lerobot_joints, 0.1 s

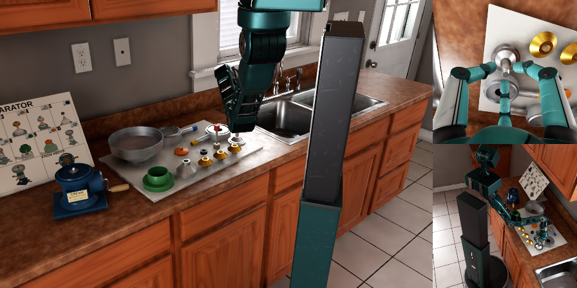R joints 61 26 90 -39 -100 -118, 250 -429 97, 0 0 -100, 72 70 0, 34, tips 0 -25 153, 22 13 152, -22 13 152. Torso joints 804. Base. Camera -73 959 752, 26 -85 -46, -96 -29 1
{"j1.pos": 61.3, "j2.pos": 26.0, "j3.pos": 89.7, "j4.pos": -38.5, "j5.pos": -100.0, "j6.pos": -117.9, "grip.pos": 23, "thumb_x.pos": 0.0, "thumb_y.pos": -25.5, "thumb_z.pos": 152.8, "index_x.pos": 21.9, "index_y.pos": 12.6, "index_z.pos": 152.0, "middle_x.pos": -21.8, "middle_y.pos": 12.6, "middle_z.pos": 152.0, "t1.pos": 804.1, "forward.pos": 0.0, "left.pos": 0.0, "turn_left.pos": 0.0}

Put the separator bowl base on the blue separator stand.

{"j1.pos": 60.9, "j2.pos": 24.7, "j3.pos": 84.9, "j4.pos": -38.0, "j5.pos": -95.3, "j6.pos": -113.5, "grip.pos": 23, "thumb_x.pos": 0.0, "thumb_y.pos": -25.5, "thumb_z.pos": 152.8, "index_x.pos": 21.9, "index_y.pos": 12.8, "index_z.pos": 152.0, "middle_x.pos": -21.8, "middle_y.pos": 12.8, "middle_z.pos": 152.0, "t1.pos": 804.1, "forward.pos": 0.0, "left.pos": 0.0, "turn_left.pos": 0.0}
